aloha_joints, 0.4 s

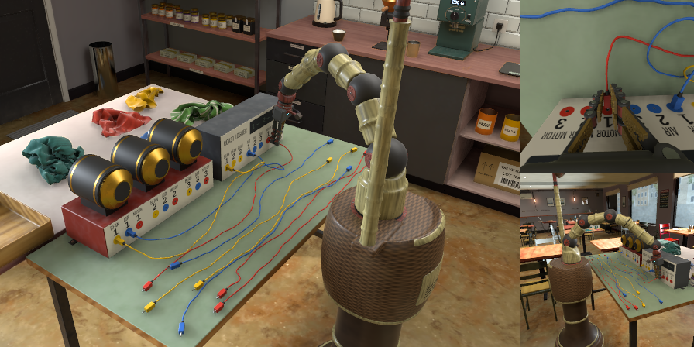R joints 30 43 26 59 9 43 -41, 717 -357 68, 18 2 -98, -8 100 1, 13. Torso joints 307. Base. Camera -507 1333 1135, 53 -68 -51, -78 -62 1
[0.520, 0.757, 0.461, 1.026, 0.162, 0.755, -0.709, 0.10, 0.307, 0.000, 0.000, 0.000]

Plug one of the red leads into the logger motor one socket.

[0.514, 0.774, 0.452, 1.004, 0.179, 0.751, -0.716, 0.00, 0.307, 0.000, 0.000, 0.000]
